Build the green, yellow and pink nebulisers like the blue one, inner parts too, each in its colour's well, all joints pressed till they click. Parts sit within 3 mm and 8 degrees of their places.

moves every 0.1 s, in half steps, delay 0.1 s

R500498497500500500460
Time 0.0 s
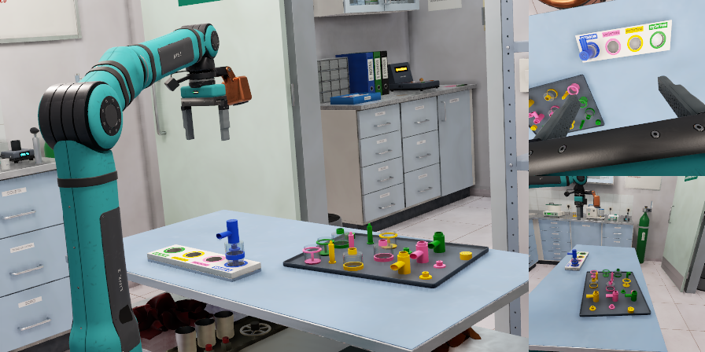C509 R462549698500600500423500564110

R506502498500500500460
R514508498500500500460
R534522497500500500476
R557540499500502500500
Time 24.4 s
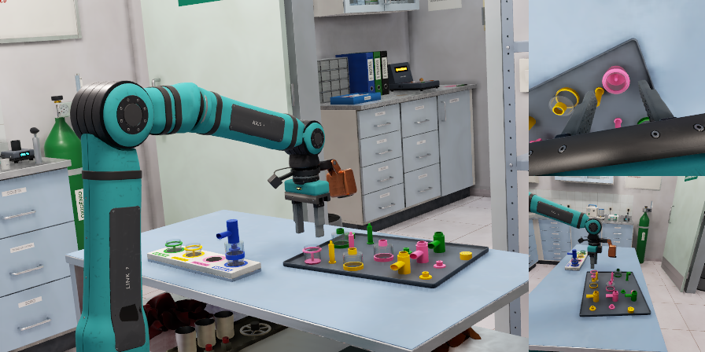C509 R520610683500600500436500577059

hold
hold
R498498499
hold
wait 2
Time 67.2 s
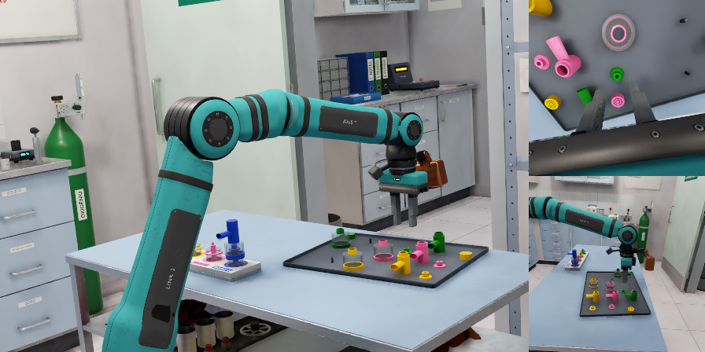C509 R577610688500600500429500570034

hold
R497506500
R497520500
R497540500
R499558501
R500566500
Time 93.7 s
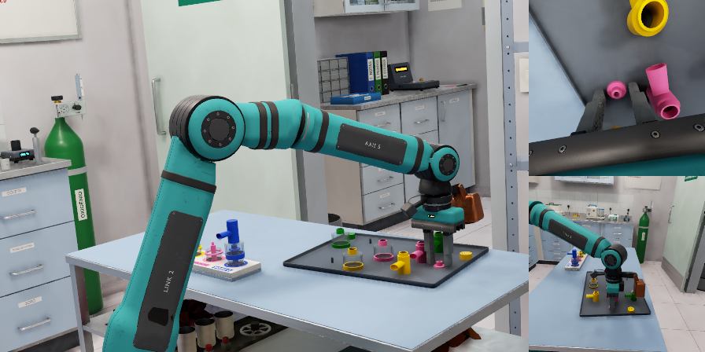C509 R590626656500600500429500570034

hold
hold
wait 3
R497486500
R496470501
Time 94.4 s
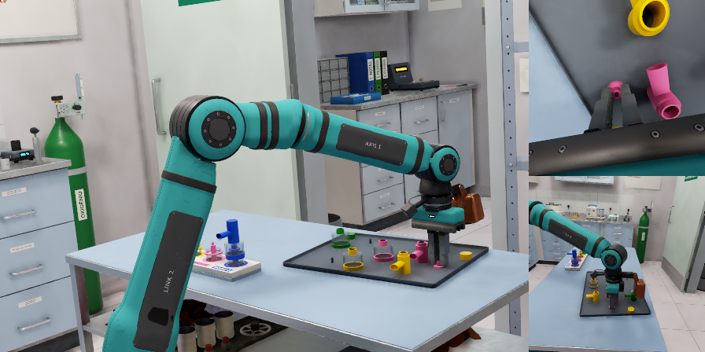C509 R590626656500600500429500570013

R490438504
R482412510
R460396522
R436396535
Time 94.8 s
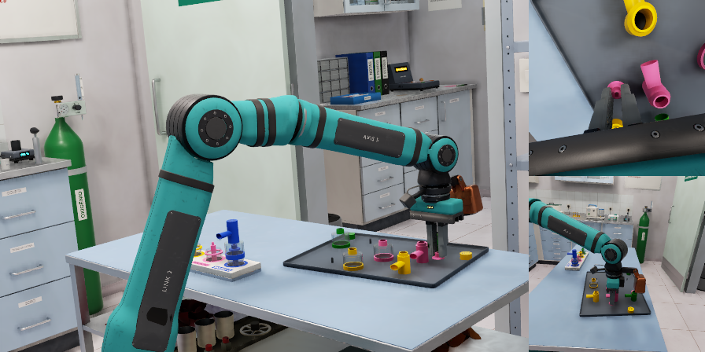C509 R589619656500600500429500570013

R411410549
R392428559
R380450563
R371466563
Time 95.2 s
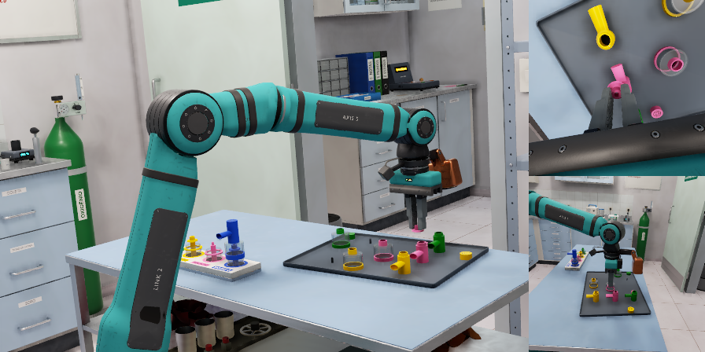C509 R578605663501600500429501570013

R365478560
R363490558
R363496555
R361502553
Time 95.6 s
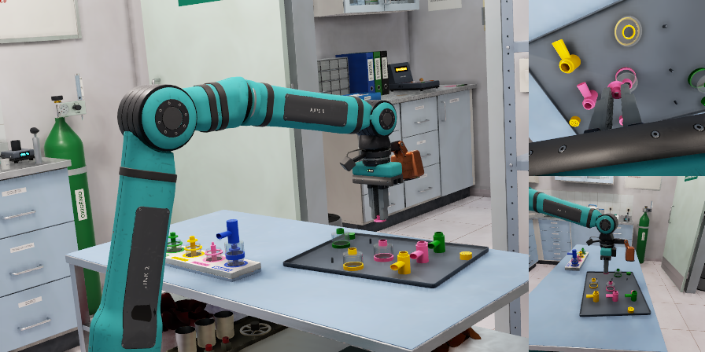C509 R558601673501600500429501570013

R360504549
R358504545
R357504541
R357504538
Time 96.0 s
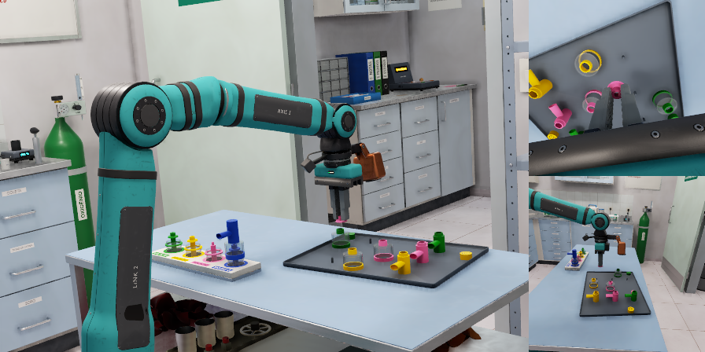C509 R536601681501600500429501570013

R356506534
R356506531
R354506526
R354506524
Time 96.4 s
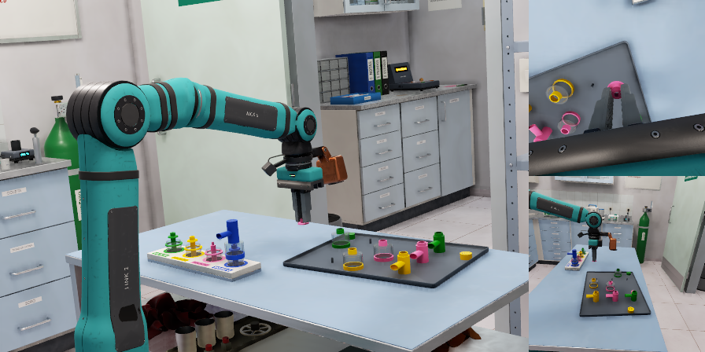C509 R513602687501600500429501570013

R354506518
R354506515
R353508511
R354510510
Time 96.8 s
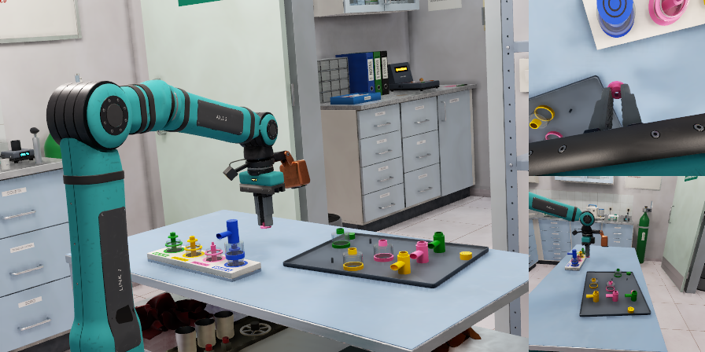C509 R490604691501600500429501570013

R361510505
R376512503
R404510500
R432510500
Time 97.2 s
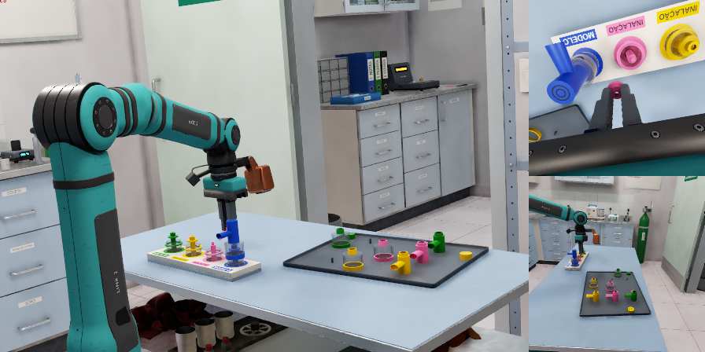C509 R468606692501600500429501570013

R462506498
hold
hold
hold
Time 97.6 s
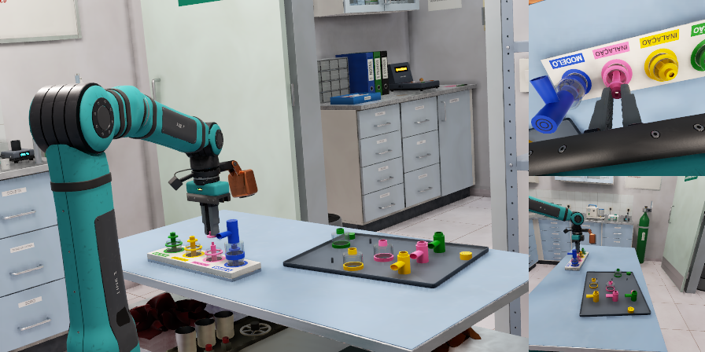C509 R460607692500600500429500570013

hold
hold
hold
R500498497
R501498496
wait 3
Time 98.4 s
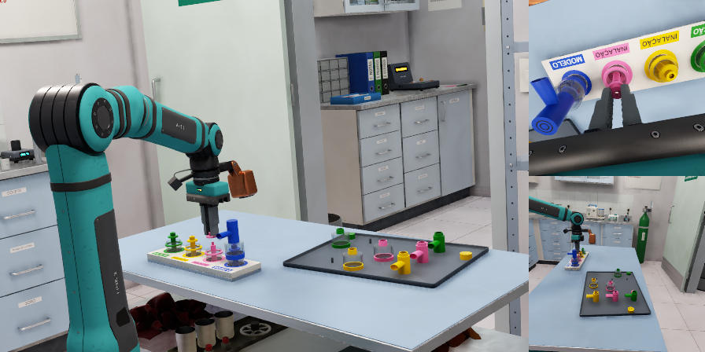C509 R460607692500600500429500570013

hold
R500508500
R500520500
R499530499
R499530499
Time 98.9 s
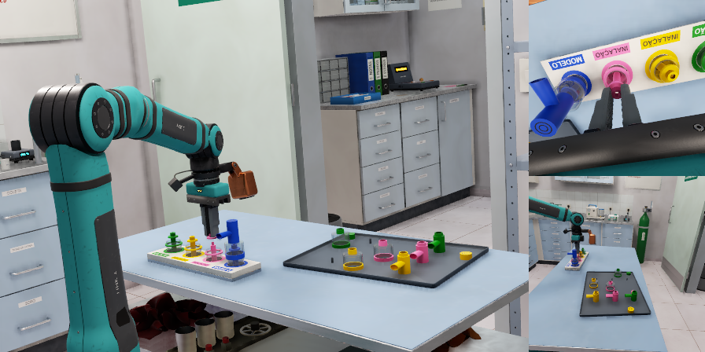C509 R460609692500600500429500570013

R500520497
R500510497
hold
hold
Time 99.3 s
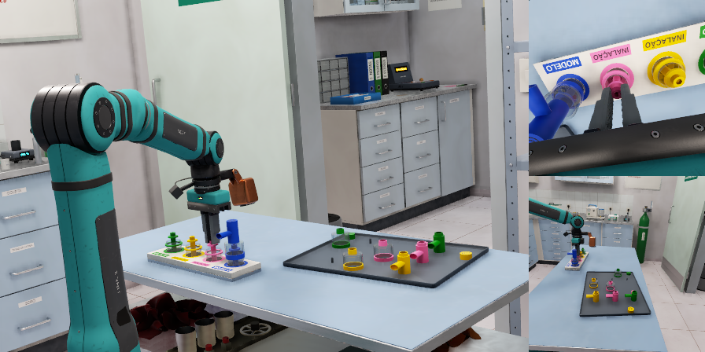C509 R460613692500600500429500570013

hold
hold
R499500499500502500513
hold
hold
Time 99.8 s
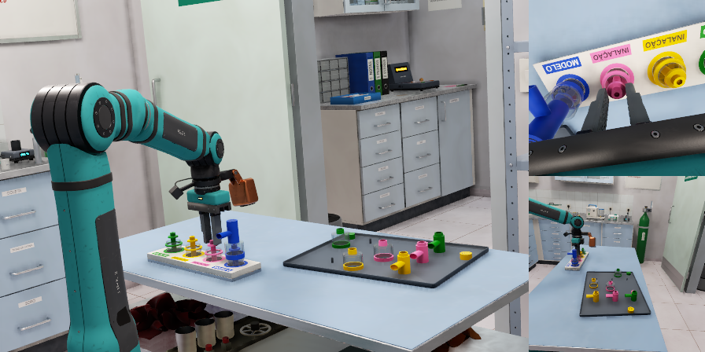C509 R460613692500600500429500571026

hold
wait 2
R501486499
R504474499
R518460504
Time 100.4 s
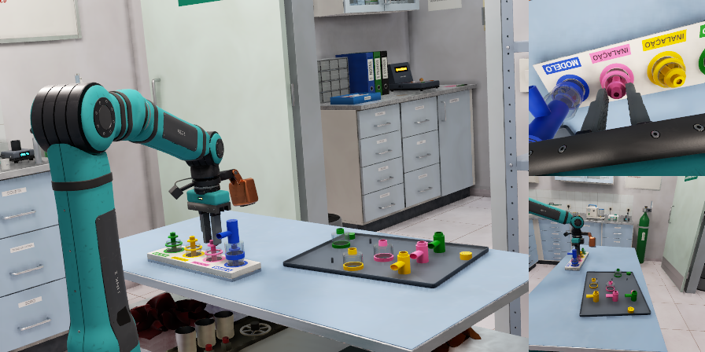C509 R460612692500600500430500571026

R540452508500500500514
R572456518
R601468526
R620482532
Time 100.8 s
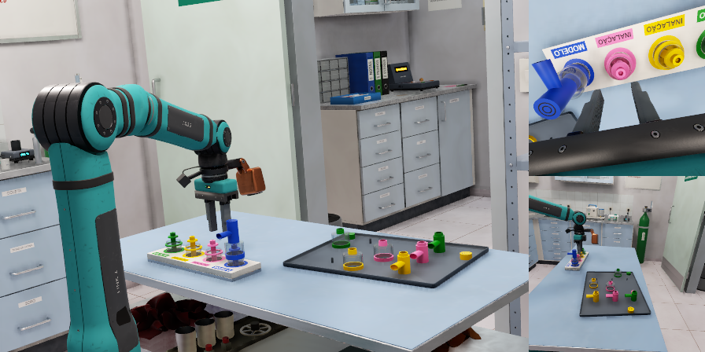C509 R467606694500600500430500571040

R632492535
R635500535
R637504535
R637508535
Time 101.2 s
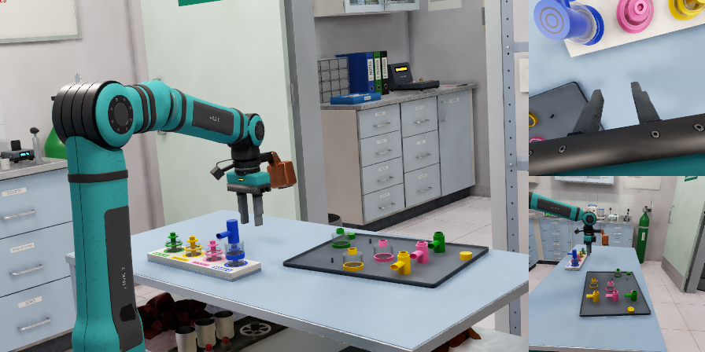C509 R487605700500600500430500571040

R637510535
R636512536
R636514536
R636514536
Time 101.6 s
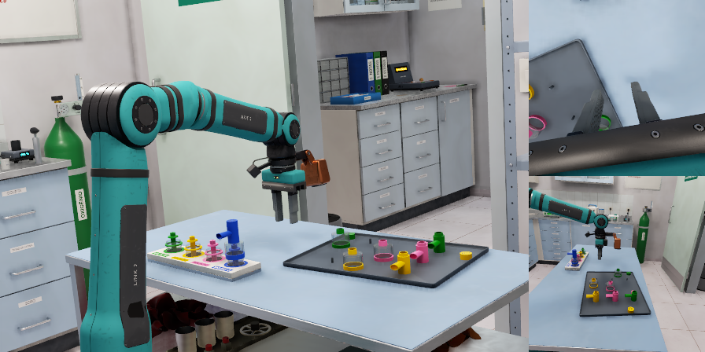C509 R509606706500600500430500571040

R635514535
R626512532
R613510528
R588508522
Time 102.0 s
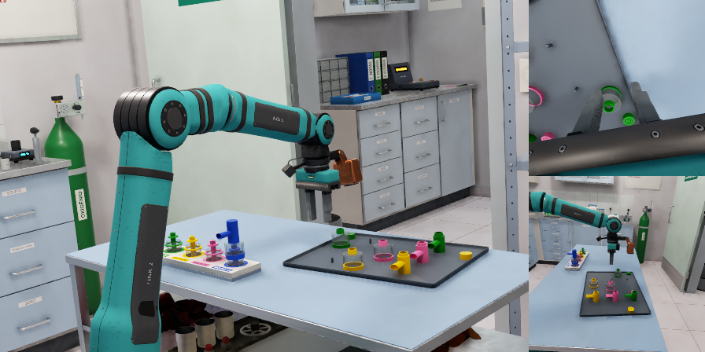C509 R530609712500600500430500571040

R562504514
R535502507
R517498503
hold
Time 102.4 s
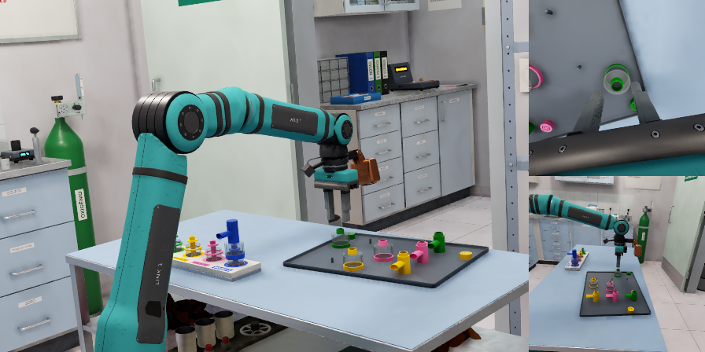C509 R540610714500600500430500571040

hold
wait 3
R499506499
R499516499
R499530499500498500500
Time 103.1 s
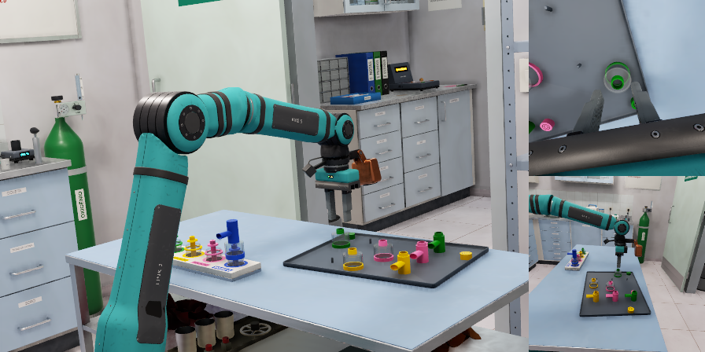C509 R540610714500600500430500571040

R499538499
R499536499
R499528499
R499516499
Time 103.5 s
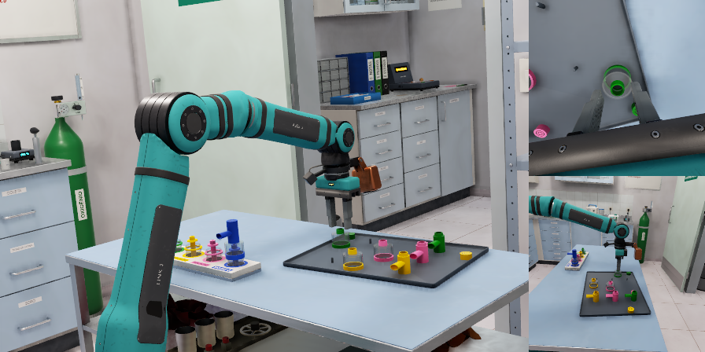C509 R540616714500600500429500570040

hold
hold
hold
hold
R499498499500500500475
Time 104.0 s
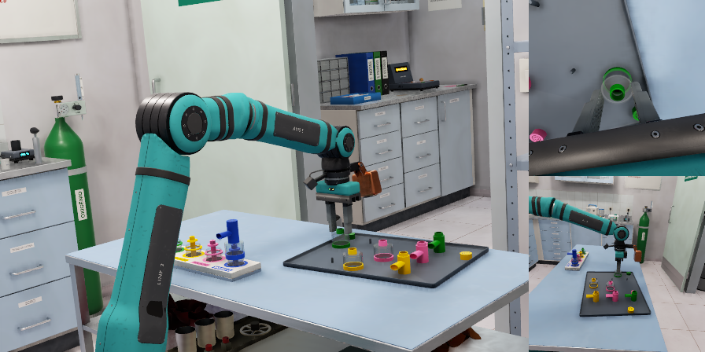C509 R540618714500600500429500570040

hold
hold
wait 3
R499486499
R494474500
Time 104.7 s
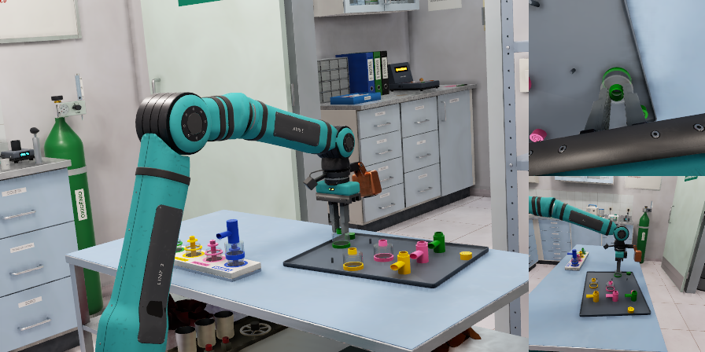C509 R540618714500600500429500570019

R477462500
R453456501
R421458503
R393460505
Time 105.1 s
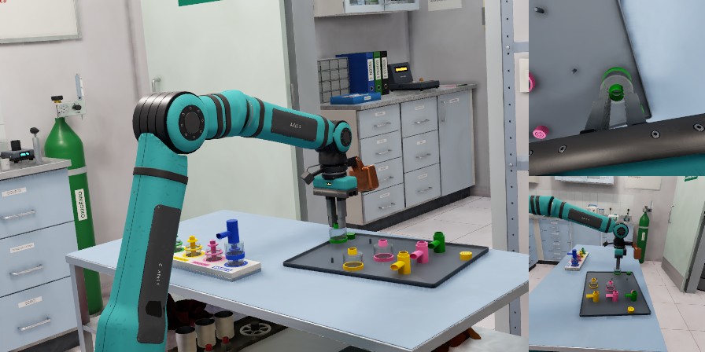C509 R538614715500600500429500571019

R371464507
R361468505
R357472507501500501500
R354474507
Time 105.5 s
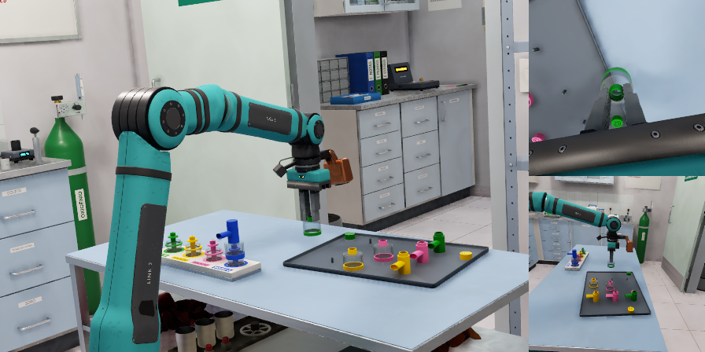C509 R520608716501600500429501570019

R354476507
R353478505
R354480507
R353480505
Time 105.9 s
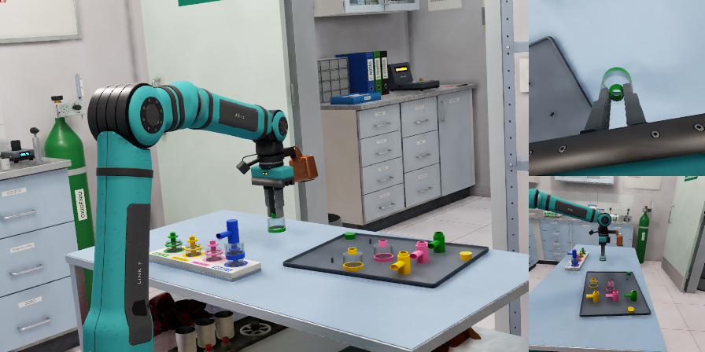C509 R497605717501600500429500570019

R354480507
R354478504
R356480505
R354478507
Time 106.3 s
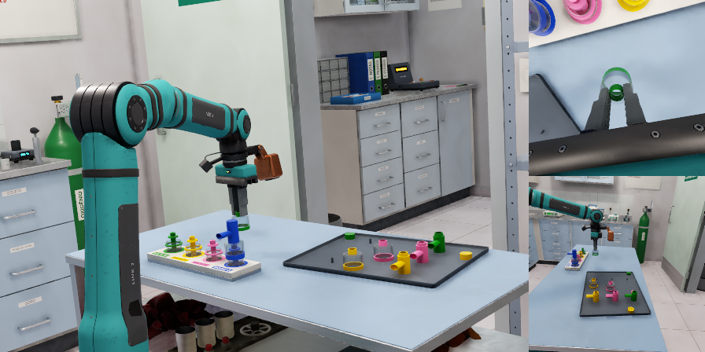C509 R474602718501600500429500570019

R354480507
R356482505
R363486504
R377488504
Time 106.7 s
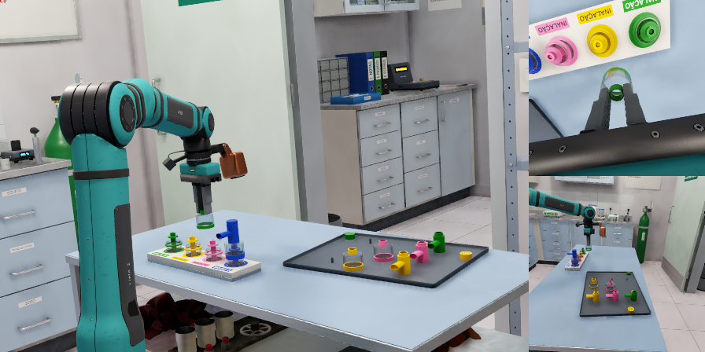C509 R451599720501600500429500570019

R404494503
R432498503
R460500500
hold
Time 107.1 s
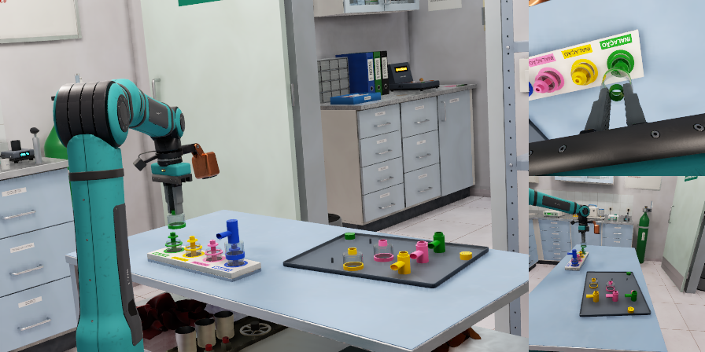C509 R434598720500600500429500570019

hold
hold
hold
R501508499
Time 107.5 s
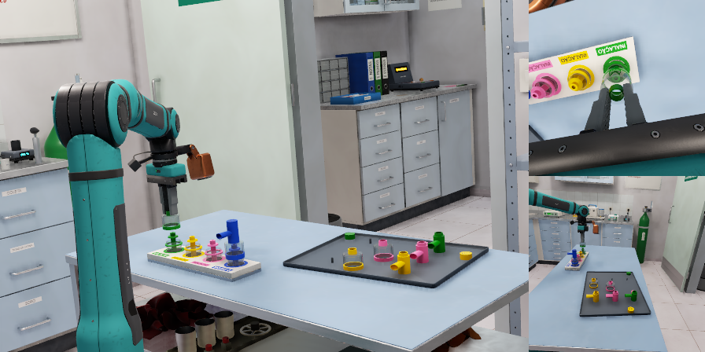C509 R431598721500600500429500570019

R501520499
R501538499
R500548497
R500550497
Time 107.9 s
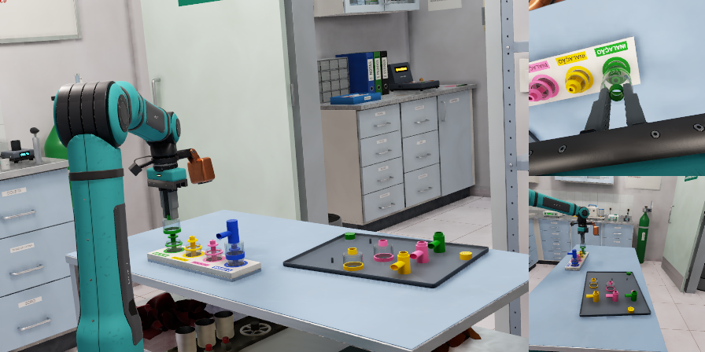C509 R431602721500600500429500570019

R500544497
R500536497
R500534497
R500532497
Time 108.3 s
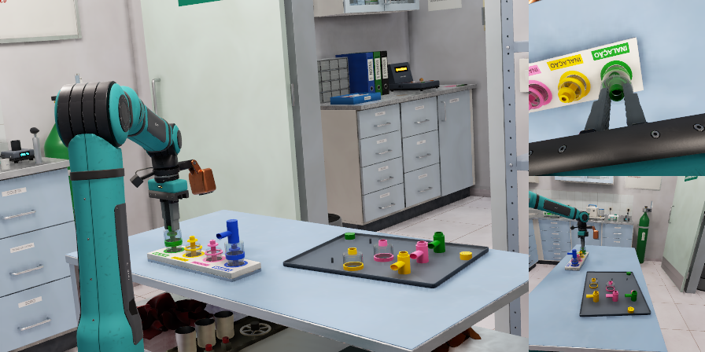C509 R431609721500600500429500570019

R500538500
R500536500
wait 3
R499524499
R499512499
R499500499
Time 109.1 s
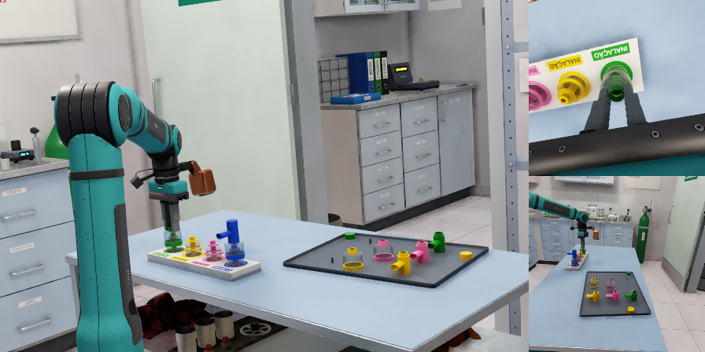C509 R431609721500600501429500570020

R500490497
R500488497
hold
hold
